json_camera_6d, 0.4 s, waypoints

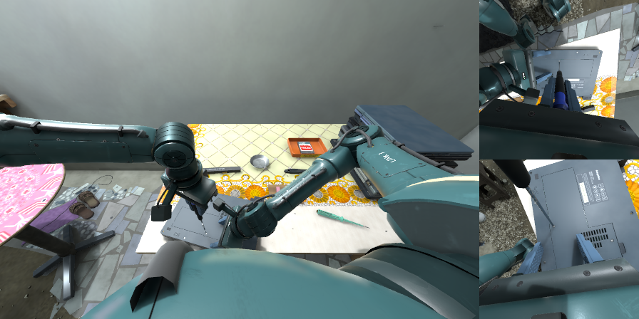R -67 237 519, -55 47 69, 25 -69 68, 66. L -107 124 417, 0 70 71, -88 -34 33, 17. Base. Head -20 45. Camera 573, 0 -71 -71
{"right": {"position": [-0.067, 0.237, 0.519], "rotation": [-0.792, -0.551, -0.261, 0.255, -0.688, 0.680], "gripper": 0.066}, "left": {"position": [-0.107, 0.124, 0.417], "rotation": [-0.470, 0.625, -0.623, -0.883, -0.336, 0.329], "gripper": 0.017}, "base": [0.000, 0.000, 0.000], "head": [-0.351, 0.784]}

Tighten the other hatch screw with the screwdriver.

{"right": {"position": [-0.067, 0.238, 0.521], "rotation": [-0.795, -0.548, -0.260, 0.257, -0.693, 0.673], "gripper": 0.066}, "left": {"position": [-0.111, 0.123, 0.418], "rotation": [0.468, 0.625, -0.625, -0.884, 0.326, -0.335], "gripper": 0.000}, "base": [0.000, 0.000, 0.000], "head": [-0.351, 0.784]}
